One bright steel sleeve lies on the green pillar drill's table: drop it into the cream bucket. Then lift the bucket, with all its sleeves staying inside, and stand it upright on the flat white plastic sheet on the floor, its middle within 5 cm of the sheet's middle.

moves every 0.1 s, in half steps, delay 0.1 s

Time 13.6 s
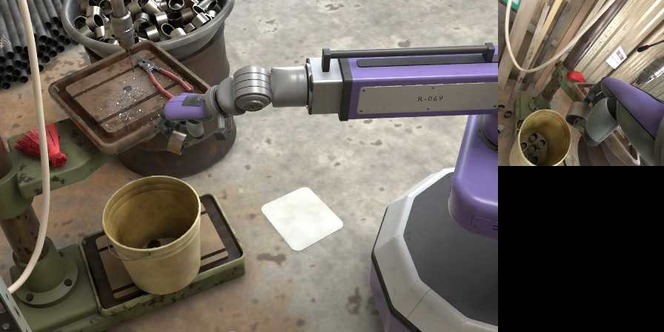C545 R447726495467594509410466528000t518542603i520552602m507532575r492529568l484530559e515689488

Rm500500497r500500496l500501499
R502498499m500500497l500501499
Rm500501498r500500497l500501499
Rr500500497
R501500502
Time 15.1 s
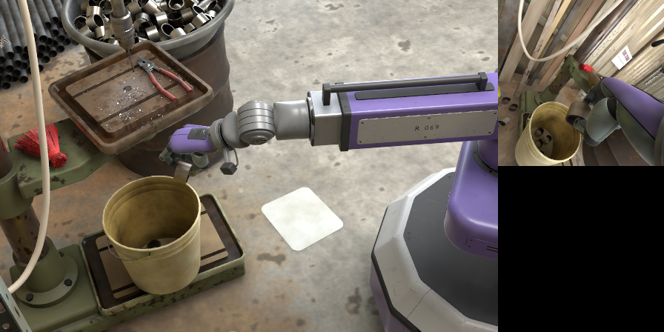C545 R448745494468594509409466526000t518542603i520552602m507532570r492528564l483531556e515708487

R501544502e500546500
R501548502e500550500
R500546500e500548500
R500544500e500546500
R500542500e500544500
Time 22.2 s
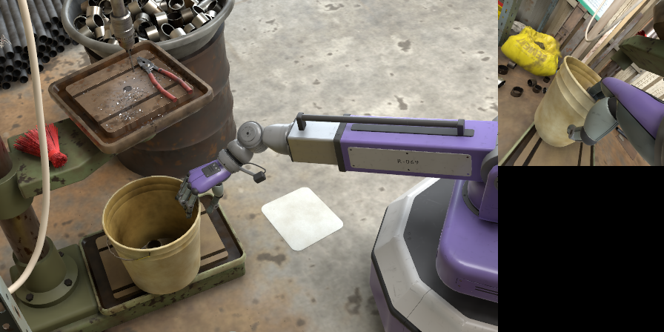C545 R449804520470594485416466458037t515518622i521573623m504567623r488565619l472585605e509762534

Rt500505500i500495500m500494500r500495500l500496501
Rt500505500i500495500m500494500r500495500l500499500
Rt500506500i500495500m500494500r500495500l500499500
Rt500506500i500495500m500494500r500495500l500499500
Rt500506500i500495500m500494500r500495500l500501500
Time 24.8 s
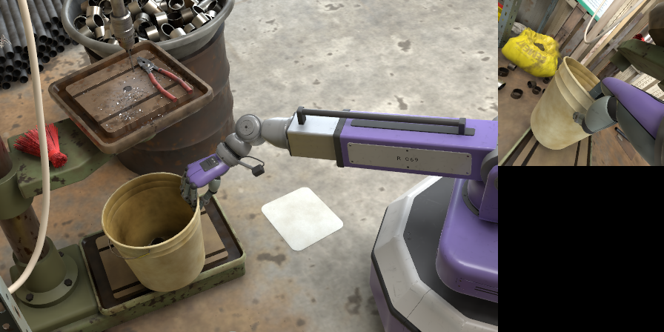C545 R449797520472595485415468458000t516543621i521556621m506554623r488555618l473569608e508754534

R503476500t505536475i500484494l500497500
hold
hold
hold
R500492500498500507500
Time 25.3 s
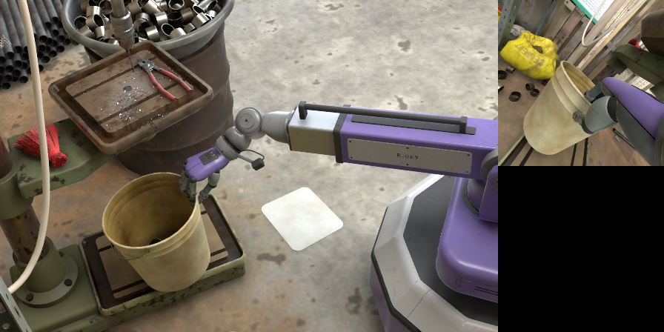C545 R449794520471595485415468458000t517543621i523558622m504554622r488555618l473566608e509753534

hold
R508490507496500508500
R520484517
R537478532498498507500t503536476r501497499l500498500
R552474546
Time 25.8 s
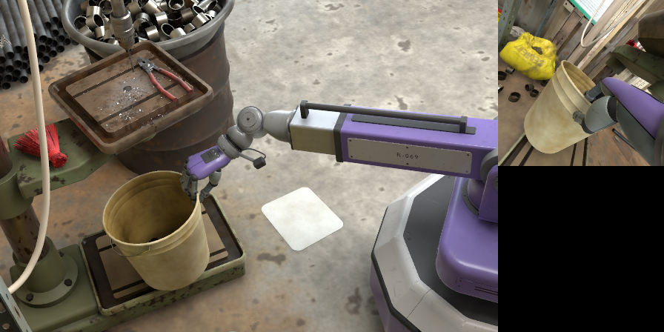C545 R451793522470594484416466458000t517543621i523558622m504554622r488555618l473566608e512752536

R569472558
R580474570499498506500
R588476577m501488493l501497500
R593482580
R594486579498498504500
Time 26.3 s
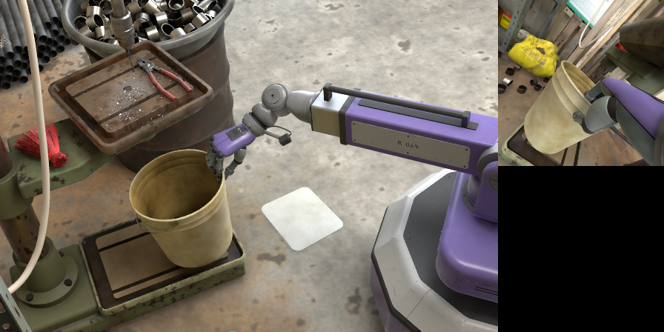C545 R469788538470594484416466457000t517543621i523558622m502554622r488555618l473565608e530748550

R594490579r500497499l500495500
R593494578498498504500
R595498576
R595502576t502536476m504488493l501494499
R598506577
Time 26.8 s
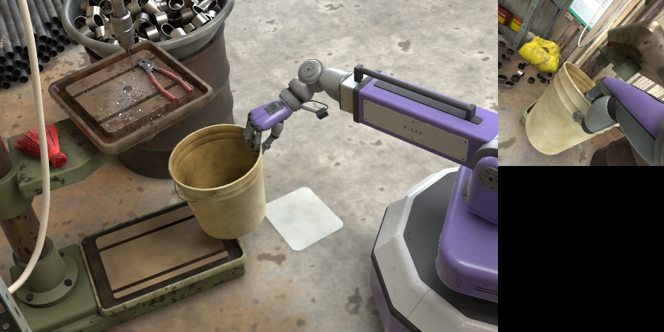C545 R492788557470594484417466456000t517543621i523558622m502553622r488554618l473562608e549749565

R595514574
R597522572498502504500i497482493m498491495l499500500
R595532564
R594546552t500536476l500501500
R589558536500496503500m500489494
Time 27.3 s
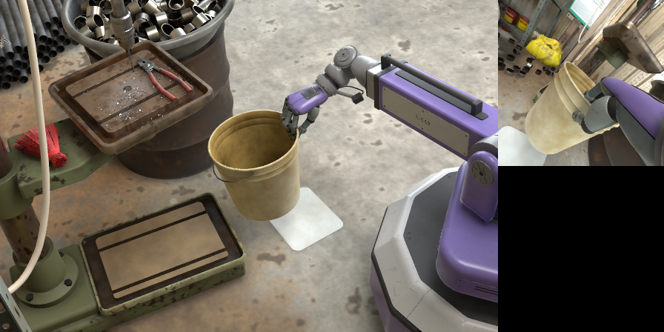C545 R516794574469594484416465457000t517542621i524557622m504553622r488553618l473561608e568755577

R586566518500488503500
R574564505498486504500
R559560498498486504500
R538548497498490504500
R519538498
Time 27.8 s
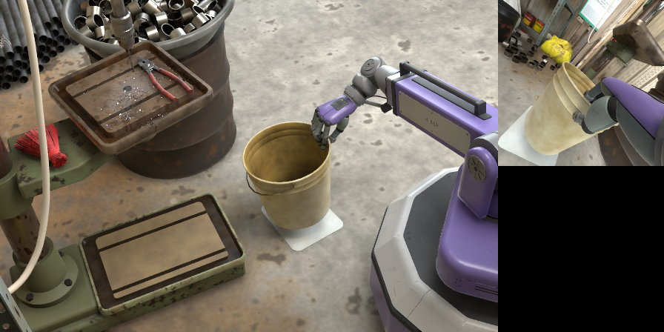C545 R533811577471594482420466451000t517542621i524557622m504553622r488554618l474563608e579768581

R507530500
R507526502
R511522504
R515518506
R518518507
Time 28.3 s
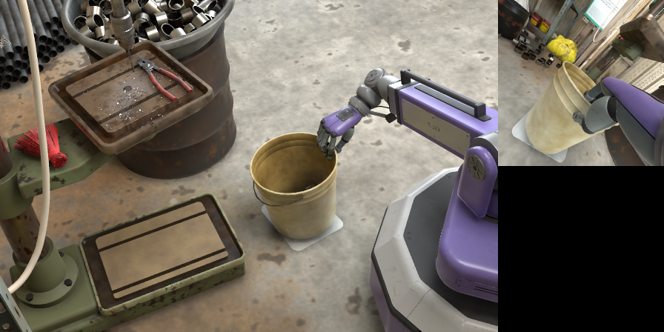C545 R536819578471594481421466449000t516542621i524557621m504554622r488554618l474562608e580774583

R518518507
R512514506
R505508504
Ri496485494r500496499
R500500500
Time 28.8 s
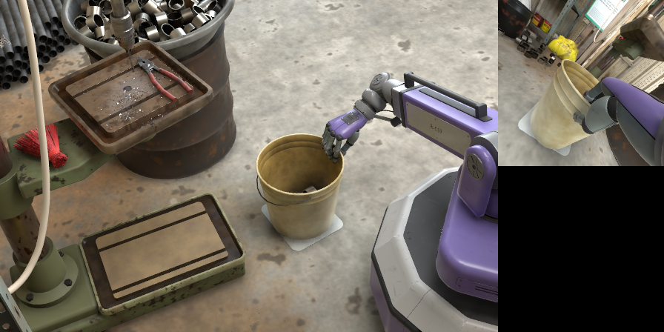C545 R539823579470593481422464449000t516543621i523556621m504554622r488555618l474562608e583777584

hold
R500500500501500494500t502528483i500489496m501490495l500499500
Rt501510496i502496499m500497499r500499499
Rt501500500i502500500m499500500r501500500l501500500
R500496500t501499500i501501500m499501500r500501500l500501500
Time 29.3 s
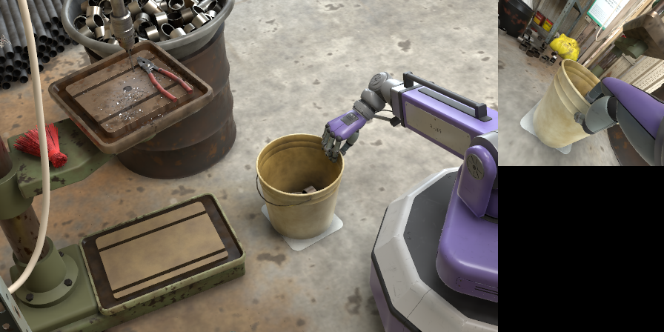C545 R539823579472594482421467449000t514542621i520556621m504555623r487555619l474562608e582776584

R500496500498500501500i500501500r500501500l500502500
R500496500t500500499i500501500m501501499r500502500l500502500
R500496500t500498499i500503500m501503499r500503500l500503500
R500496500t500492500i500509501m500508500r500504500l500506500
R500492500t500485500i501514501m500511500r500509500l499509500
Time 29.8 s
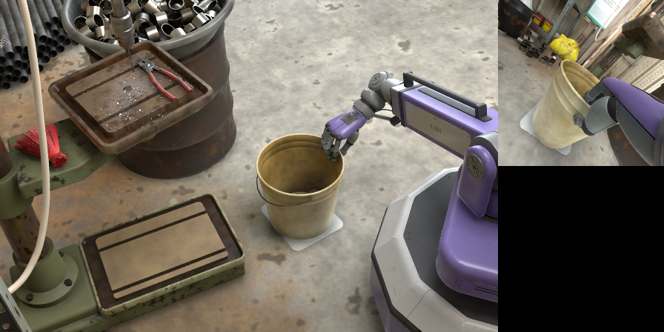C545 R539822579472594481421466449005t515539621i520559621m504558622r488558619l474565608e582776584

R500478500t500485501i501517502m500512501r500509500l499510500
R500460500t500487501i501516501m500512501r500514500l499512499
R500444500t500489501i500515501m500512501r500515500l500510498
R500432500500500497500t500489500i500513499m500512500r500513500l500509498
R501426502t500488500i500512499m500512500r500513500l500509498
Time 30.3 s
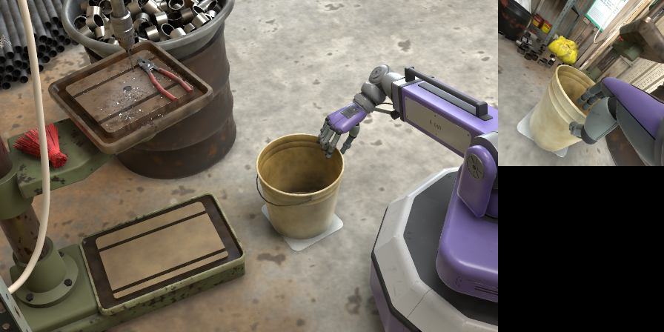C545 R539814579472594481421466449045t514519622i521583623m504576623r488576619l473581606e582767583

R504424502500500497500t501488500i500511498m500511500r500512500l500508497
R512422506502500499500t500491500m500508500r500510500l499508497
R517424510502500496500i500504499
R518436511502500496500i499500500r500502500l500502499
R514454509i500498501m500501500l500499500
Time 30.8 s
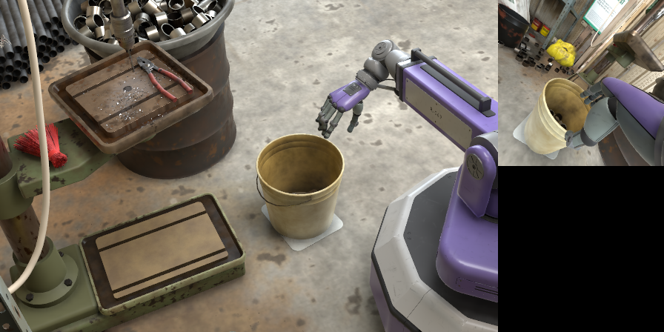C545 R542795580475595483420470448072t515506622i521596621m504589623r488591619l472592603e584752583

R509474506
R502490503500500500500i500497501
Rl501498501
Ri500497501
hold
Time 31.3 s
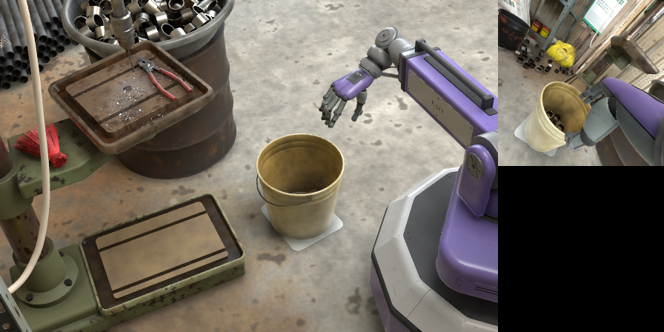C545 R543791581476596483420471448071t515505622i521592622m504590623r488591619l472590604e584749584

Rl500501500
Ri500499500
R500500500
hold
hold
R500500500
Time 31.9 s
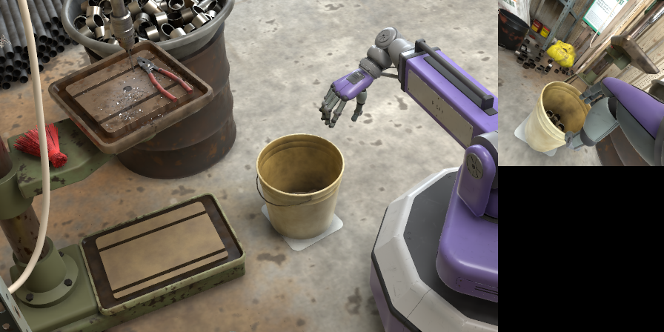C545 R543791581476596483420471448070t515505622i521590622m504590623r488591619l473590604e584749584

hold
hold
hold
hold
hold
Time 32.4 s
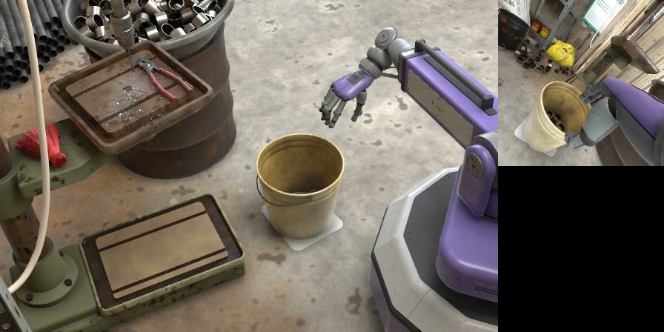C545 R543791581476596483420471448070t515505622i521590622m504590623r488591619l473590604e584749584

done
